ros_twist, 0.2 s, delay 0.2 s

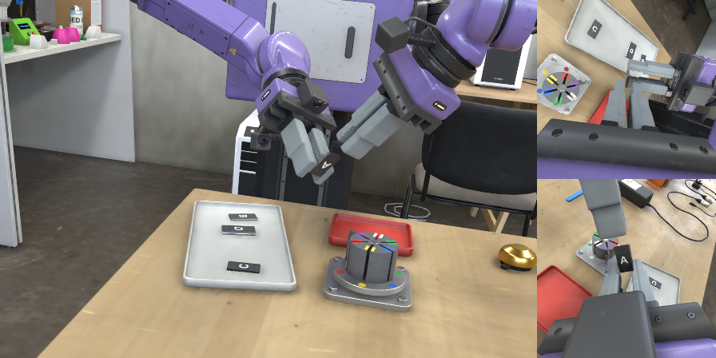R 584 22 112, 82 33 -46, 53 -75 40, 19. L 604 65 155, -21 -58 -79, -82 -33 46, 10. Camera 1304 23 331, -95 -7 -32, -10 99 9

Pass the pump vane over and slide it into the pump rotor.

right_twist: {linear: {x: 0.000, y: 0.000, z: 0.000}, angular: {x: 0.00, y: 0.00, z: 0.00}}
right_gripper: {position: 0.014}
left_twist: {linear: {x: -0.006, y: -0.025, z: -0.027}, angular: {x: 0.00, y: 0.00, z: 0.00}}
left_gripper: {position: 0.010}
